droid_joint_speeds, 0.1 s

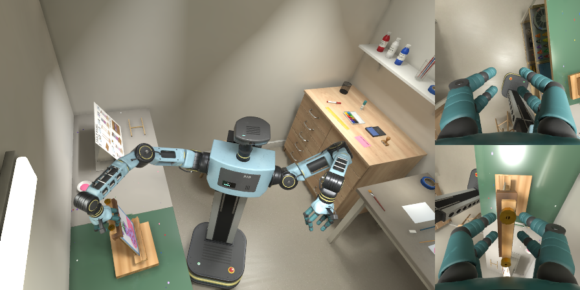R joints -40 126 23 53 132 -103 40, 441 -524 416, -20 18 -96, 52 -81 -26, 36, tips 18 -26 131, 19 26 131, -19 25 131, -19 -25 131. L joints 32 131 3 120 -46 86 -50, 340 336 552, 31 0 -95, 26 -96 9, 36, tips 19 26 131, 19 -26 131, -19 -26 131, -19 26 131. Torso joints 796. Base. Camera 1033 -101 1589, -71 -2 -70, -15 98 12

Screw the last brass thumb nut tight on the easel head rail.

[-0.11, -0.10, 0.31, 0.00, -0.25, 0.08, -2.08, 0.68, 0.000, 0.000, 0.000, 0.000, 0.000, 0.000, 0.000, 0.000, 0.000, 0.000, 0.000, 0.000, 0.00, 0.00, 0.00, 0.00, 0.00, 0.00, 0.00, 0.68, 0.000, 0.000, 0.000, 0.000, 0.000, 0.000, 0.000, 0.000, 0.000, 0.000, 0.000, 0.000, 0.000, 0.000, 0.000, 0.00]
